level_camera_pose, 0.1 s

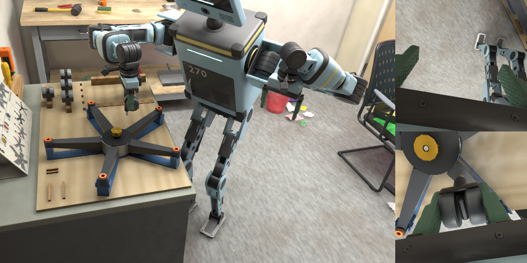R -197 743 1192, -2 100 -2, -38 1 93, 48. L 349 655 1085, 0 100 0, -85 0 53, 110. Base. Camera 930, 5 58 81, 100 -9 0
R451686548498600498462501593048 L587664521500600500415500553110 B500500500

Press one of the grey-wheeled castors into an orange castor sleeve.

R463685539498600498479501598038
